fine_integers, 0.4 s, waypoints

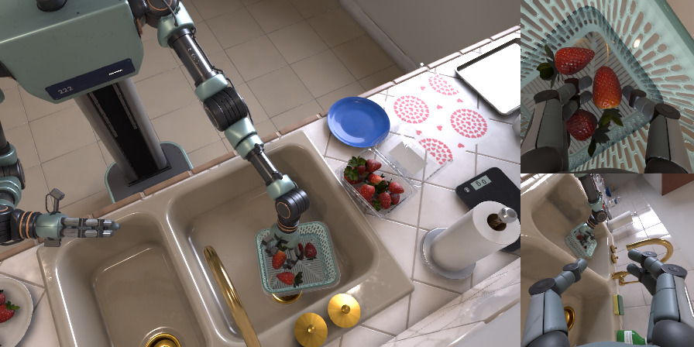R 534 -96 347, 43 88 -19, 42 -1 91, 58, tips 0 -38 146, 12 37 147, -12 37 147. L 712 271 35, 26 -27 -93, -85 -51 -10, 41, tips 0 30 146, 12 -28 147, -12 -29 146. Camera 957 64 1167, -41 23 -88, 47 88 1
53443,-9605,34667,9795,21870,19764,5798,0,-3811,14581,1152,3715,14704,-1151,3680,14676,71191,27051,3503,25866,-14954,5622,4134,0,3001,14560,1152,-2824,14653,-1152,-2861,14640

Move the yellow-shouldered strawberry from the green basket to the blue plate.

53395,-9579,34579,9835,21911,19732,5858,0,-3841,14584,1151,3750,14708,-1151,3653,14674,71271,26933,3594,25959,-14958,5559,2243,0,2532,14484,1151,-2430,14668,-1151,-2490,14658
